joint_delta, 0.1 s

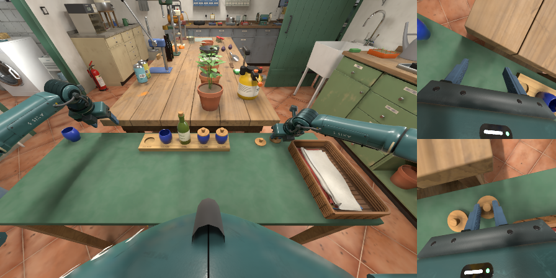R joints 79 54 -98 85 -116 48 43, 598 -331 829, 50 0 -87, 1 -100 0, 27. L joints 63 58 -56 77 -117 74 27, 594 453 916, 42 9 -90, 23 -97 1, 78. Torso joints 369. Base. Head 0 45. Camera 111 0 1299, 71 0 -71, 0 -100 0

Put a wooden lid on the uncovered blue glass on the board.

R500500500500500500500497 L507487499455488496509500 B500500500 E501499
